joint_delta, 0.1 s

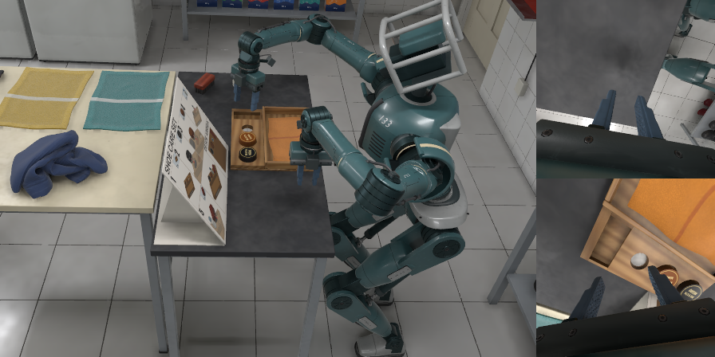R joints 105 46 -93 90 101 -93 -1, 508 -228 105, 5 7 -100, -72 69 1, 66. L joints 132 48 -110 126 -61 85 -17, 333 168 126, 0 0 -100, -100 -3 0, 30. Torso joints 255. Base. Camera 518 1301 1162, -5 -74 -67, -100 2 6

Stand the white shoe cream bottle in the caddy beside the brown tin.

R518542475464503485426500 B500500500
